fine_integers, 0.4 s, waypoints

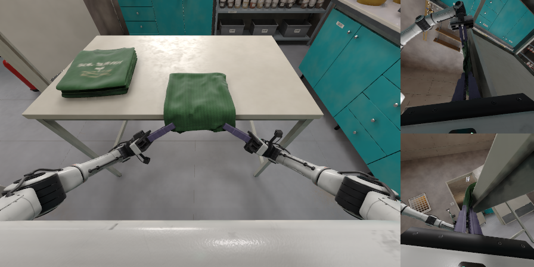R 501 -105 765, 29 86 41, 82 -1 -57, 6. L 502 113 766, 27 -87 41, 82 -1 -57, 7. Base. Head 0 55. Camera 142 0 1225, 58 0 -82, 0 -100 0
50105,-10458,76505,-11679,-3396,-10759,634,50228,11320,76603,3859,12694,-16985,708,0,0,0,-11,9582

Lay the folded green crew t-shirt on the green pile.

49709,-10481,75983,-11698,-3395,-10751,630,49758,11240,76095,3734,12734,-17040,712,54,0,0,-9,9574
